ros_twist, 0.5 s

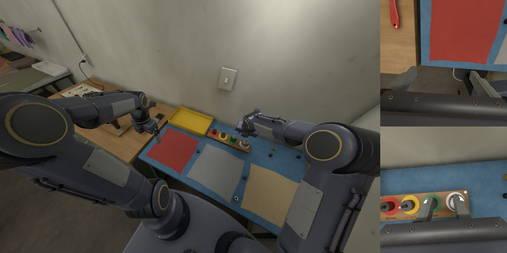R 600 -28 943, 42 0 -91, 1 -100 0, 39. L 282 396 1027, 0 0 -100, 0 -100 0, 110. Base. Camera 41 38 1541, 58 31 -76, 47 -88 0

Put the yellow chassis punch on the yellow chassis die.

right_twist: {linear: {x: 0.047, y: -0.182, z: -0.015}, angular: {x: 0.00, y: 0.00, z: -0.01}}
right_gripper: {position: 0.039}
left_twist: {linear: {x: 0.000, y: 0.000, z: 0.000}, angular: {x: 0.00, y: 0.00, z: 0.00}}
left_gripper: {position: 0.110}
cmd_vel: {linear: {x: 0.000, y: 0.000}, angular: {z: 0.000}}
